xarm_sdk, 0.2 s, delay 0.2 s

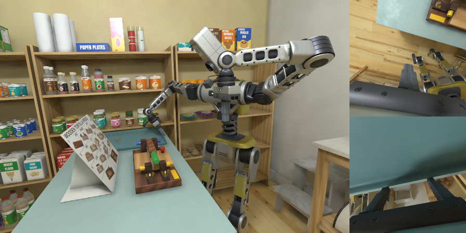R 82 -522 26, -44 25 -87, -50 -87 0, 90. L 378 201 287, 0 0 -100, -48 -88 0, 0. Base. Camera 983 541 439, -69 -70 -20, -71 71 -4
right.set_servo_cartesian([81.6, -522.2, 25.7, 179.8, 30.1, -30.0])
right.set_gripper_position(695)
left.set_servo_cartesian([378.5, 200.5, 287.3, 179.9, 0.1, -28.7])
left.set_gripper_position(0)
base.move(0.0, 0.0, 0.0)

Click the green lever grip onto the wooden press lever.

right.set_servo_cartesian([76.5, -519.1, 36.3, 179.8, 29.9, -29.9])
left.set_servo_cartesian([378.5, 200.3, 287.4, 179.9, 0.2, -28.7])
